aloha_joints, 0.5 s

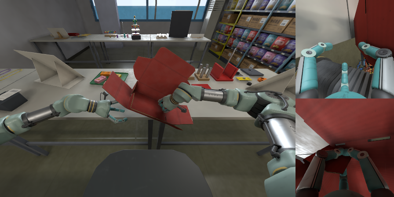R joints 83 39 -92 113 -140 75 116, 544 -97 25, 42 28 -86, -54 84 1, 0, tips 0 -10 144, 2 -1 141, -11 0 142. L joints 64 63 -73 117 -84 42 -36, 464 130 76, 24 -82 -52, 34 -43 84, 74, tips 0 48 147, 38 -22 147, -38 -22 147. Torso joints 245. Base. Head 0 42. Camera 103 1 507, 74 0 -68, 0 -100 0
[1.109, 1.091, -1.281, 2.047, -1.472, 0.736, -0.620, 0.52, 0.000, 0.048, 0.147, 0.038, -0.022, 0.147, -0.038, -0.022, 0.147, 1.448, 0.679, -1.608, 1.964, -2.438, 1.308, 2.026, 0.00, 0.000, -0.010, 0.144, 0.002, -0.001, 0.141, -0.011, 0.000, 0.142, 0.245, 0.000, 0.000, 0.000, 0.000, 0.742]

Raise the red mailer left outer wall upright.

[1.465, 0.848, -1.495, 1.936, -1.758, 1.282, -0.396, 0.52, 0.000, 0.047, 0.147, 0.038, -0.022, 0.147, -0.038, -0.022, 0.147, 1.417, 0.656, -1.630, 1.928, -2.441, 1.299, 2.022, 0.23, 0.000, 0.016, 0.126, -0.027, -0.015, 0.114, 0.023, -0.013, 0.115, 0.244, 0.000, 0.000, 0.000, 0.000, 0.742]
